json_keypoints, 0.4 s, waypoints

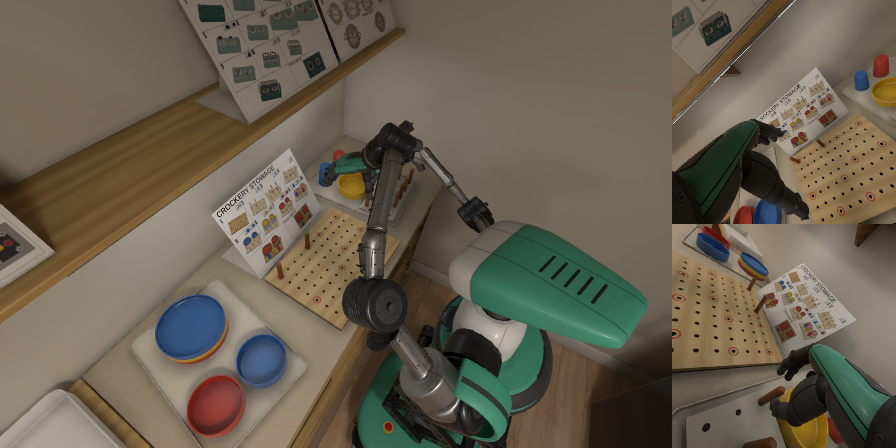R 552 -417 1022, 12 12 -99, 64 75 17, 35, tips 15 22 124, 24 72 126, 6 72 125, -10 40 66, -22 39 60. L 485 -59 1326, 0 0 -100, -100 0 0, 96, tips 15 12 123, 21 -106 124, 4 -106 125, -13 -107 122, -28 -104 102. Base. Camera 190 495 1895, 34 -56 -75, -83 -55 4
{"right": {"points": [537.8, -431.8, 1140.0, 534.4, -438.1, 1017.0, 570.0, -396.7, 1026.4], "thumb": [14.6, 21.9, 124.2], "index": [24.0, 72.5, 125.6], "middle": [6.2, 72.1, 125.5], "ring": [-10.2, 40.3, 66.3], "little": [-21.6, 39.2, 60.1]}, "left": {"points": [485.5, -58.9, 1445.7, 427.3, -58.5, 1325.8, 543.3, -58.5, 1325.6], "thumb": [15.1, 12.0, 123.1], "index": [21.1, -105.7, 124.2], "middle": [4.0, -106.2, 125.3], "ring": [-12.5, -106.9, 121.5], "little": [-28.1, -104.4, 102.2]}, "base": [0.0, 0.0, 0.000]}

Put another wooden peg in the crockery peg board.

{"right": {"points": [523.3, -492.5, 1131.2, 517.4, -500.6, 1008.4, 552.2, -458.1, 1016.5], "thumb": [14.7, 21.7, 124.2], "index": [23.6, 72.6, 125.6], "middle": [5.8, 72.7, 125.1], "ring": [-10.3, 40.2, 66.6], "little": [-21.4, 39.3, 60.1]}, "left": {"points": [485.4, -58.8, 1445.7, 427.2, -58.4, 1325.8, 543.2, -58.4, 1325.6]}}
